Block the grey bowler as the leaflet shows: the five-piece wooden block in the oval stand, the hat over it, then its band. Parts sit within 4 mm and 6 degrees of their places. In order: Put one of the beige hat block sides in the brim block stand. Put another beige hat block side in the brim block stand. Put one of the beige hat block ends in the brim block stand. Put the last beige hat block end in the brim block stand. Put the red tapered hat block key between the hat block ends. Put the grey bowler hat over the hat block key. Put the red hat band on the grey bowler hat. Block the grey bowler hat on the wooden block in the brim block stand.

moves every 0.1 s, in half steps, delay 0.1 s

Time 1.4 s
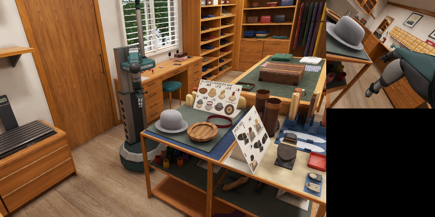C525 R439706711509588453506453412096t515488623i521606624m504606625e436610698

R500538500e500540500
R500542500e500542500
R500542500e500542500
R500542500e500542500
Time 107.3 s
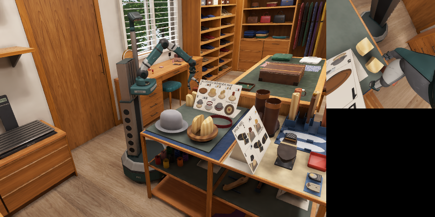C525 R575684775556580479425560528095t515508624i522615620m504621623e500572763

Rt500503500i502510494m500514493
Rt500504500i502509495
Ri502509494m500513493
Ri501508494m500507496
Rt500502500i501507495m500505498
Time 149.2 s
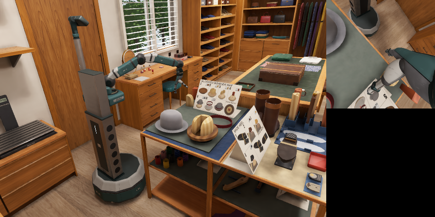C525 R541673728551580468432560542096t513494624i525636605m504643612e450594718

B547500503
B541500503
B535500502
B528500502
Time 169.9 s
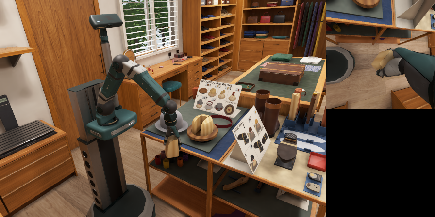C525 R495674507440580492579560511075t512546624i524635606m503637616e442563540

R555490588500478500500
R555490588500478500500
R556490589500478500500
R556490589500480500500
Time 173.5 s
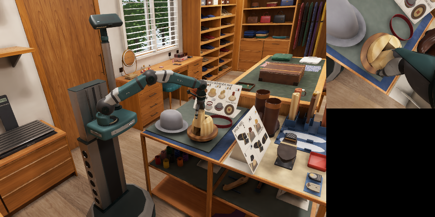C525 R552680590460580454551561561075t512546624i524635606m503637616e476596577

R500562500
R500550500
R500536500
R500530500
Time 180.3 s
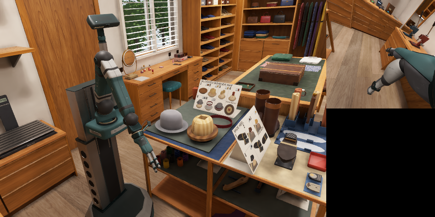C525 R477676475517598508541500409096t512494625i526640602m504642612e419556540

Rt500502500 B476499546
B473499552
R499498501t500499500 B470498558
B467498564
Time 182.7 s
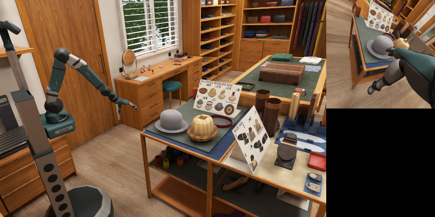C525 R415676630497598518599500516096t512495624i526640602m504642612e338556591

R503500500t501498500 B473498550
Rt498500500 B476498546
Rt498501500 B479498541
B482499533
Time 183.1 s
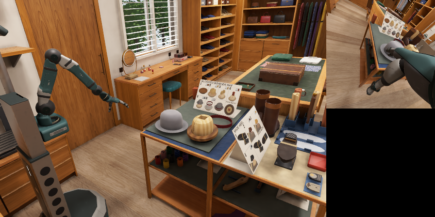C525 R395676640494598518595500532096t514493624i526640602m504642612e326556588

Rt500501500 B485499527
B489499522
R500500500 B492499516
R501502499t500499500 B495499510
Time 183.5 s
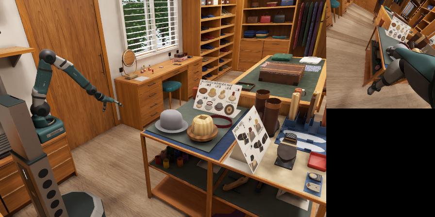C525 R384676643493598517592500540096t512494624i526640602m504642612e319556586

hold
hold
Rt500501500
hold
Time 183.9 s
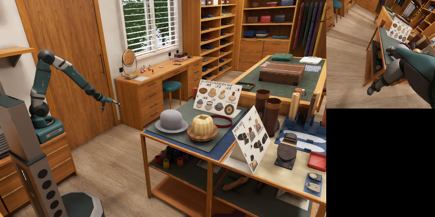C525 R382676643493598517591500541096t512493624i526640602m504642612e318556585

R500498500
Rt500499500
hold
Rt500499500
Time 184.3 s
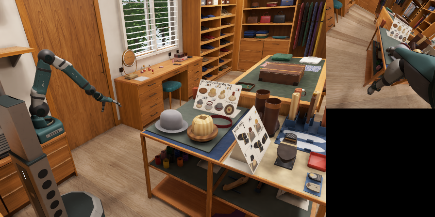C525 R382676644493598517591500541096t512494624i526640602m504642612e318556586

Rt500501500
hold
B500500500
B503500500
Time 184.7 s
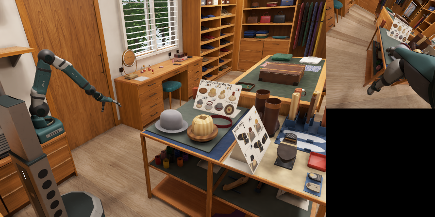C525 R382676644493598517591500541096t512494624i526640602m504642612e318556586

Rt500499500 B507500501
B511500503
B515500505
Rt500501500 B519500506
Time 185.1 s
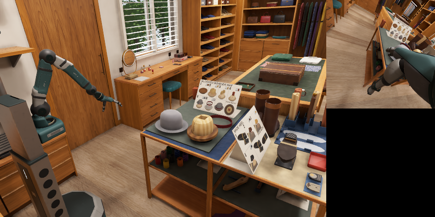C525 R384676646493598517591500541096t512494625i526640602m504642612e319556588

B523500507
B527501509
Rt500499500 B531501511
B535501510
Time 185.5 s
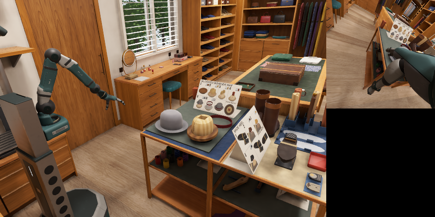C525 R389676654493598517591500541096t512495625i526640602m504642612e325556596

B539501510
Rt500501500 B542501510
Rt500502500 B546502510
B549502510
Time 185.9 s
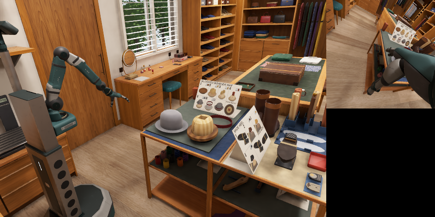C525 R396676669492598517591500543096t512494625i526640602m504642612e333556610

Rt500499500 B552502508
B555502506
B558502506
Rt500501500 B561502505
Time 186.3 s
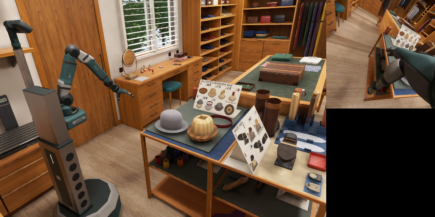C525 R406676690492598517589500545096t512494625i526640602m504642612e344556629

B564501504
B566501504
Rt500500499 B568501505
Rt500499500 B570501506
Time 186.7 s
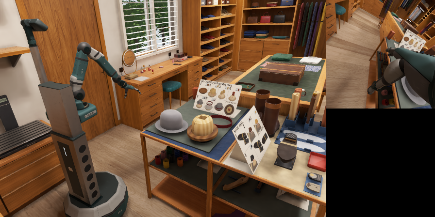C525 R418676715492598517589500547096t512495625i526640602m504642612e357556653

Rt500498500 B571501506
Rt502497500 B573501506
Rt500500499 B574501506
Rt500502500 B575501506
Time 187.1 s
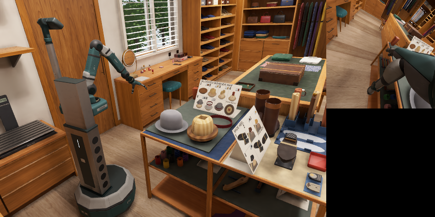C525 R431676743491598516587500548096t513494625i526640602m504642612e372556680

Rt499502500 B576501507
Rt500498500 B576501507
B577501507
Rt500499500 B577501506
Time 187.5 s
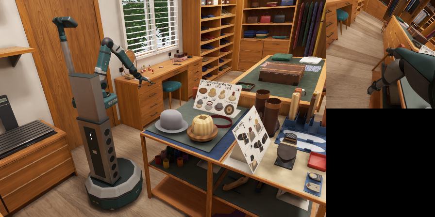C525 R444676774491598516586500550096t513494624i526640602m504642612e386556710

Rt500502500 B577501506
B577501507
B576501507
Rt499499500 B575501507
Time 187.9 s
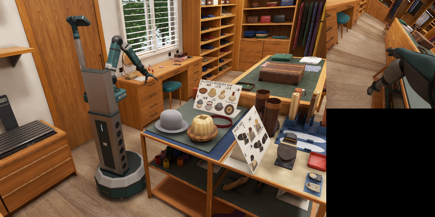C525 R457676805490598516585500552096t513494624i526640602m504642612e401556740

Rt501498500 B575501506
Rt500499500 B574501506
Rt500501500 B572500506
B569500506
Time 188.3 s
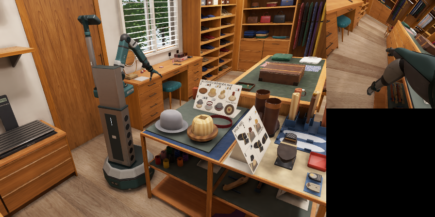C525 R469676836490598516584500554096t513493624i526640602m504642612e414556769

B567500507
Rt499500500 B566501507
Rt500499500 B564500506
B562500505
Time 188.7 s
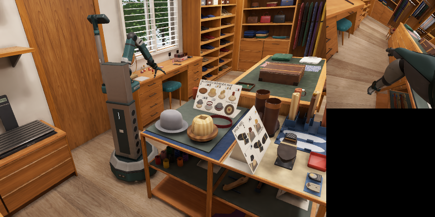C525 R479676865490598515583500556096t512495625i526640602m504642612e425556796

B558500506
Rt500501500 B555500506
B553500505
B550500506
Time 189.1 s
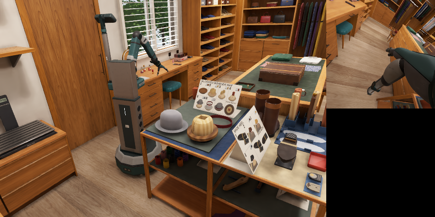C525 R487676889490598515582500557096t512494625i526640602m504642612e435556820

Rt500499500 B546500506
B543500505
Rt500499500 B539500504
Rt500501500 B535500504
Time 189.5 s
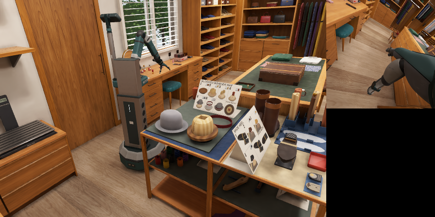C525 R494676909489598515581500559096t512494625i526640602m504642612e442556839

Rt500502500 B531500503
B528500503
Rt500499500 B524500503
B520500503
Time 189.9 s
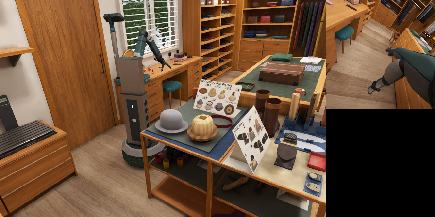C525 R498676922489598515581500559096t512495625i526640602m504642612e447556852

B516500502
Rt500501500 B511500501
B507500501
hold
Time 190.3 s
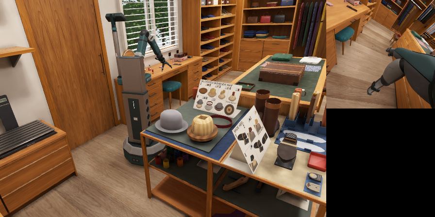C525 R500676930489598515580500560096t512494625i526640602m504642612e450556859

Rt500500499
Rt500499500
Rt500498500
Rt502497500
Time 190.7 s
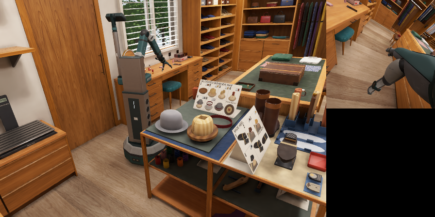C525 R500676930489598515580500560096t512495624i526640602m504642612e450556860

Rt500500499
Rt500502500
Rt499502500
Rt500498500
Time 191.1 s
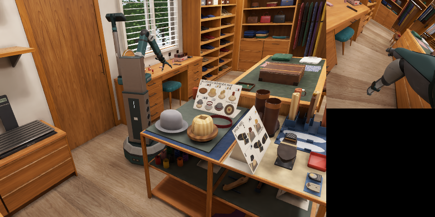C525 R500676930489598515580500560096t513494624i526640602m504642612e450556860

Rt501497500
R501500499t503502500i498487511m500481510
R508500486500504500500t502503500i495456524m500452513
R518502470500508500500
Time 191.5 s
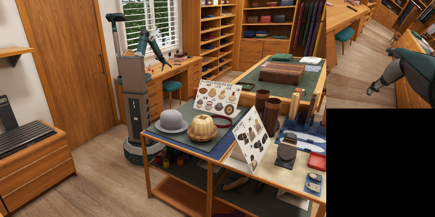C525 R500676930489598515580500560096t514493624i526638604m504639614e450556860

R530504451500512500500i497469512
R542504435499516499500i499487502m500495500
R552506419499520499500m500496500
R557506411499524499500t500499500i500498500m500498500
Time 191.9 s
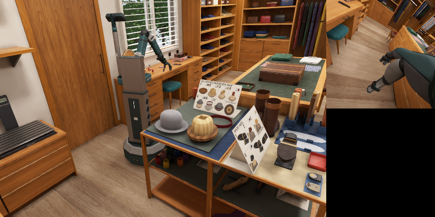C525 R506677921491598516585500553083t515497625i521595625m504595625e451556856

R558506406499524499500t500512502i500491501m500492500
R561506404497524497500t500503500i500499500m500499500
R561508404496524499500i500501500
R561506404496524499500
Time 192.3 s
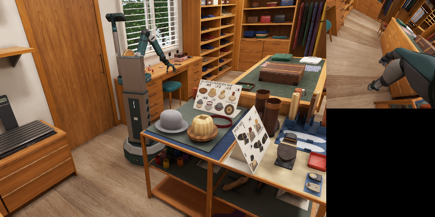C525 R517678902494599516593499537071t515503626i521588626m504590625e453555851

R561506404497524497500t500499499i500501500
R561506401497524497500t501509501i500492500m500496500
R561508401496524499500t500501500i500501500m501500500
R562506402497524500500i500502500m500501500
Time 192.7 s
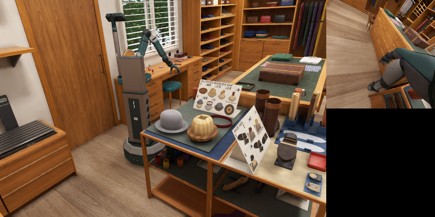C525 R529680883498599515598499520074t515502625i521590626m504592625e457555846

R561506401499524499500m500502500
R560506402499524499500t500498499
R558506401499524499500
R561506401499524499500
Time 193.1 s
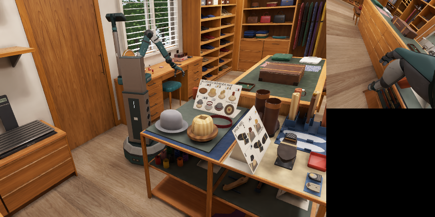C525 R541681863501599514600499502076t515501625i521592626m504592625e463557842

R561506401499524499500
R558508401500522500500
R558508401500522500500
R558506401500522500500
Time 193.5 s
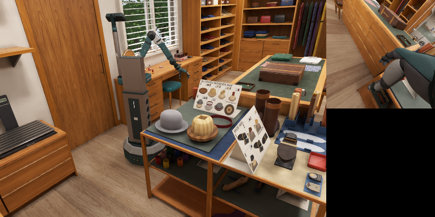C525 R552682846503599514599499487076t515501624i521592626m504592625e470560836

R558506401501522499500
R557506402501524499500
R557506402503522497500
R555506404503522497500
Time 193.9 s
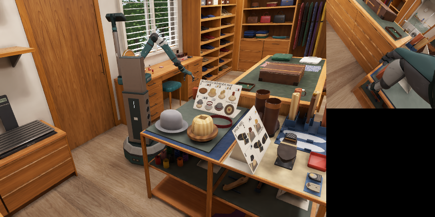C525 R566684824505599515595500468076t515501624i521592626m504592625e478565829

R551506411504520498500
R545506421503518500500
R534504438501512499500
R523502458501508499500
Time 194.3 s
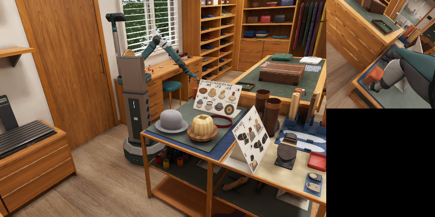C525 R576685806508598516589501455076t515501624i521592626m504592625e484571822

R511500477501506499500
hold
R500500497499500499500
hold
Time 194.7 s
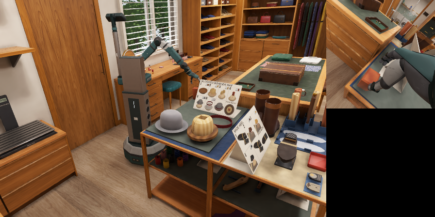C525 R580685801509598517587501451076t515501624i521592626m504592625e486574819

hold
R500510500
R500524500
R501536499
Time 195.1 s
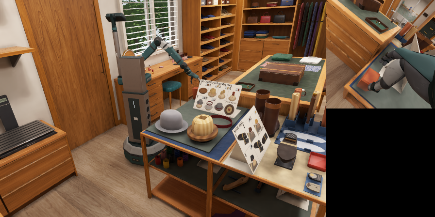C525 R580686800509598517587500451076t515501624i521592626m504592625e487574819

R501542499
R500540500
R500532500
R500524500
